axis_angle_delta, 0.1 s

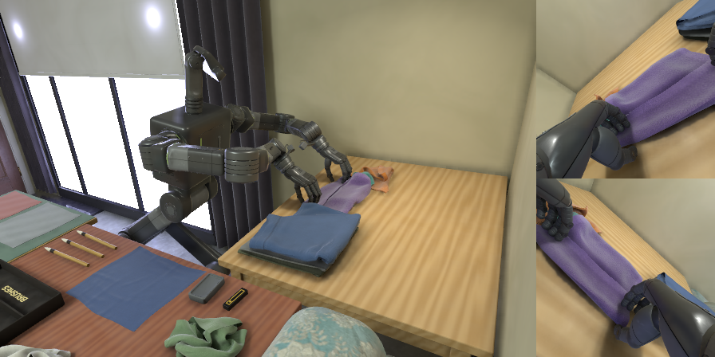R 464 72 797, 10 0 -100, 99 -2 10, 33, tips 15 23 124, 21 71 125, 4 71 125, -12 72 121, -28 74 109. L 509 280 798, 12 -1 -99, -98 13 -12, 33, tips 15 -23 124, 21 -71 125, 4 -71 125, -12 -71 122, -27 -73 109. Base. Camera 916 -1047 1413, -44 81 -40, 89 45 -7

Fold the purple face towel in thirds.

right position: 0.0 0.0 -0.4; rotation: -0.23 0.95 0.19 0.2; gripper: 3.4; thumb: 0.0 0.0 0.0; index: 0.0 0.0 0.1; middle: -0.1 0.0 0.1; ring: 0.0 0.0 0.0
left position: 0.0 0.0 -0.4; rotation: 0.00 1.00 0.09 0.3; gripper: 3.3; thumb: 0.0 0.0 0.0; index: 0.0 0.1 0.0; middle: 0.0 0.1 0.0; ring: 0.0 0.0 0.0; little: 0.0 0.1 0.0
base: 0.0 0.0 0.0
